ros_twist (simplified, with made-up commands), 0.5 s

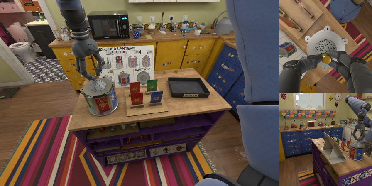R 655 128 238, 0 0 -100, -64 77 0, 15, tips 0 -19 175, 15 18 177, -15 19 177. Camera 138 -17 555, 72 -13 -68, -18 -98 0

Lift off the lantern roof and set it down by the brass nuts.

twist: {linear: {x: 0.062, y: -0.147, z: 0.077}, angular: {x: -0.01, y: 0.00, z: -0.12}}
gripper: {position: 0.001}
thumb: {thumb_x: 0.000, thumb_y: 0.000, thumb_z: 0.000}
index: {index_x: 0.000, index_y: 0.000, index_z: 0.000}
middle: {middle_x: 0.000, middle_y: 0.000, middle_z: 0.000}
